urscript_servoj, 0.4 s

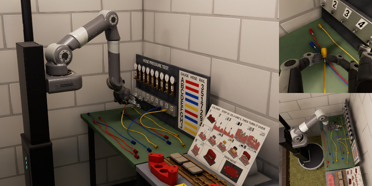R joints -14 57 2 121 -11 -50 96, 591 234 111, 54 45 -71, 69 -72 7, 9, tips 0 -20 159, 30 100 174, 0 13 160, -30 95 176. Torso joints 987. Base. Camera -509 -1946 830, 47 85 -26, 88 -48 -1
servoj([-0.2482, 0.9991, 0.0314, 2.1178, -0.1866, -0.8724, 1.6803])
rq_move(240)
set_thumb([0.000, -0.020, 0.159])
set_index([0.030, 0.100, 0.174])
set_middle([0.000, 0.013, 0.160])
set_ring([-0.030, 0.095, 0.176])
set_torso([0.987])
set_base([0.000, 0.000, 0.0000])

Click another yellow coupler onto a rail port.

servoj([-0.2593, 0.9491, 0.0156, 2.1607, 0.0787, -0.8622, 1.7132])
rq_move(255)
set_thumb([0.000, 0.000, 0.145])
set_index([0.030, 0.096, 0.175])
set_middle([0.000, -0.015, 0.141])
